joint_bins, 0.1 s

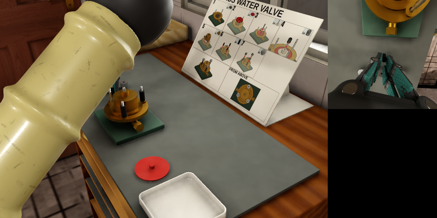R joints 126 8 59 85 -50 -72 4, 754 132 936, 0 0 -100, -84 55 0, 13. Torso joints 455. Camera 197 -589 1405, 63 57 -53, 65 -76 -5

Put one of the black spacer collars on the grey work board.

128 128 128 127 128 128 128 0 128
